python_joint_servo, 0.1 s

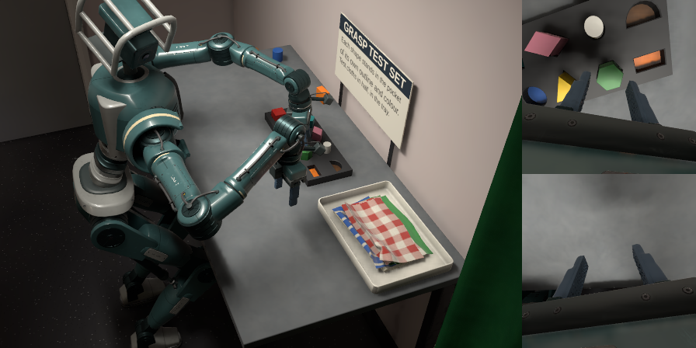R joints 97 88 -72 110 101 -113 15, 336 -438 164, -1 2 -100, 17 -98 -2, 65. L joints 100 -16 -96 49 98 -82 35, 516 -155 89, 14 -9 -99, -49 -87 1, 52. Torso joints 265. Base. Camera -117 -1516 1247, 25 71 -66, 94 -33 0
right.servo_j([1.693, 1.531, -1.256, 1.922, 1.762, -1.977, 0.265])
right.gripper.move(0.065)
left.servo_j([1.746, -0.273, -1.672, 0.859, 1.707, -1.423, 0.616])
left.gripper.move(0.052)
torso.move(0.265)
base.move(0.000, 0.000, 0.000)

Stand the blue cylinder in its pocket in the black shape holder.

left.servo_j([1.787, -0.171, -1.659, 0.970, 1.712, -1.446, 0.666])
